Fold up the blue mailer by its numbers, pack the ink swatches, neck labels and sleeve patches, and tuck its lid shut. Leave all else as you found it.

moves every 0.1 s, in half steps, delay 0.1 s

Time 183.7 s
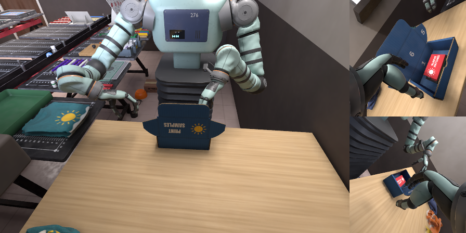C540 R454603379526596492595476521044t513511605i518568605m503568605e409590441 L524606382494599490560512579073t513502604i517419606m503416605e590611435

R549474470503472497500 L531484499492534504500t500495500i500509500m500512500
R545474472503474497500 L528484500492534504500t500495500i500503500m500505500e541488507
R536480478501480498500 L527486498491534505500i500503500m500505500
R525486484498486499500 L527486498491534505500t500496500m500500499
R512490494498492499500 L525486497490534502500t500499500m500502500
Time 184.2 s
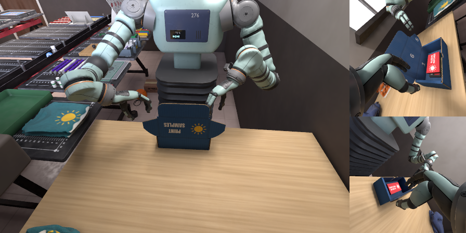C540 R467597371529596503586473543044t513511605i518568605m503568605e419580425 L532603381485598485581521554048t513491605i517430606m503430606e603607437

R504494501 L522486495493536502500t500497500i500502500m500502500
L521486493493536502500t500493499i500505499m500504500e517484488
L518488491493534502500t500501500i501500500m500501500e508486486
L513490490495534503500t500502500e506482479
L512490489496536502500e504480473
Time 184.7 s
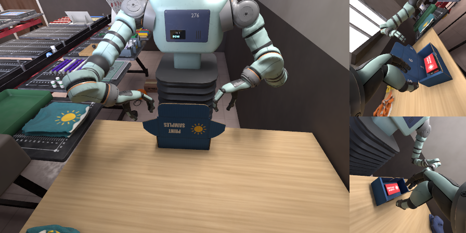C540 R469597370529596503584473546044t513511605i518568605m503568605e420578423 L538600378477596484594526523039t513485604i517435605m503433605e610602436

L508490486497536500500i500499500
L505490484499536502500t500501500
L504492483499534502500
L501494483498534499500
L495494481498536499500
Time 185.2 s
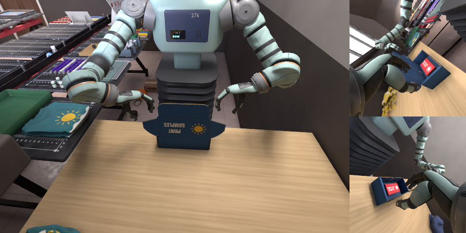C540 R469597370529596503584473546044t513511605i518568605m503568605e420578423 L540598374470595491595529489044t513489604i518432606m503433605e610596427

L495492478500536500500
L493492477501534498500
L492494478501534498500
L492494478501536498500
L492494478500534497500
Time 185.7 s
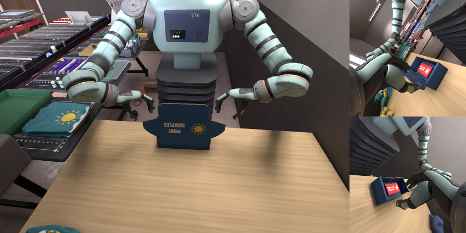C540 R469597370529596503584473546044t513511605i518568605m503568605e420578423 L539597368469595502586528458044t513489604i518432606m503433605e605586413

L493494484498528499500
L496494489500520500500
L498496496
L499496502498502499500
hold
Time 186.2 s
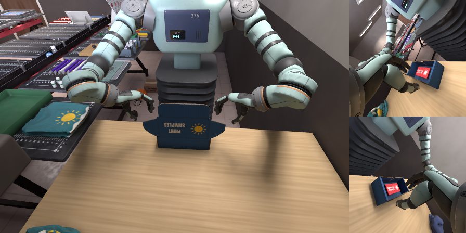C540 R469597370529596503584473546044t513511605i518568605m503568605e420578423 L537597363471595509574528439044t513489604i518432606m503433605e598579405

hold
R507518503 L492518507
R516538505t500503500i500497501m500498501 L482538509t500497500i500503500m500503500e480532509
R518544507t500505500i500495501m500495501 L482544509t500495500i500505500m500505500e476534511
R516540505t500505500m500495500 L484540507t500495500i500505500m500505500
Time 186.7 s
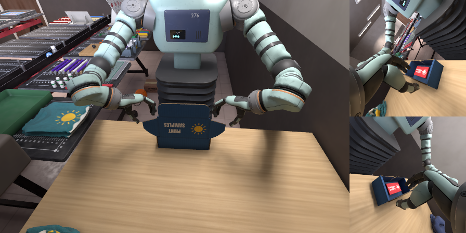C540 R470601370529596503584472546043t513511605i518567605m503567605e422581424 L535601364472595509574528439043t513488604i518433606m503433605e597582406

R509520505t500505500i500494500m500494500 L491522505t500495500i500506500m500505500
R503504505500502500500t500505500i500493500m500494500 L498506506500496500500t500496500i500506500m500505500
R501498508498516499500t500505500i500493500m500494500e498524519 L501498511499482502500t500496500i500506500m500505500
R502496514497530495500t500505500i500493500m500494500 L500496516496470505500t500496500i500506500m500505500
R503496518497536495500t500500499i500493500m500499500 L499496517495464506500t500501500i500506500m500505500
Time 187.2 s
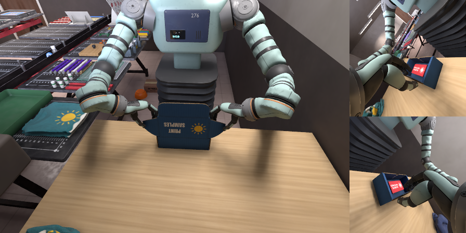C540 R473607371530595501586472542027t512518605i518558606m503559606e424587427 L533607365471595507578528444028t512482605i518442606m503441605e596588409

R505498519497538495500i500493499m500500499 L498496519498462506500i500506500m500499500
R506498518497538495500t501499500i500493500 L496498517498464506500i500506500
R507498516495536493500i500494499e510546549 L495498516497464507500i500506500
R509498515495536493500i500494500e515546548 L493498518497464507500i500506500
R510498513497538495500t502503500e516542547 L492498517498464509500i500507500
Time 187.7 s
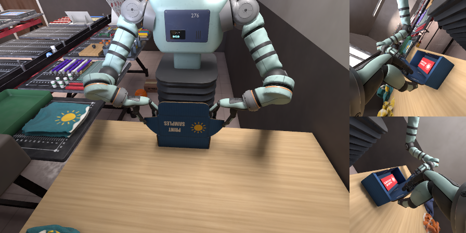C540 R474607375533594486594469511024t511516605i518547606m504558605e422600440 L532607369466594492591531472026t511484605i518451606m503441606e601599422

R513498513496538492500t502512498i499495498m500497499e522540546 L490498515498462509500t502494499i500503498m500502499
R514498511496536492500t503520495i499491495m500494498e528538545 L489498514497464507500t503485497i499507496m500505498e481538552
R514498511495536493500t503524493i499489494m500492498 L487498513497464507500t503478495i499510495m500507498e476538550
R514498511495536493500t503518495m500493498 L487498513498464509500t503478494i499509496m500507498e474534551
R514498508496536492500m500492498 L487498513498464509500t503485496i499507497m500508498e470532550
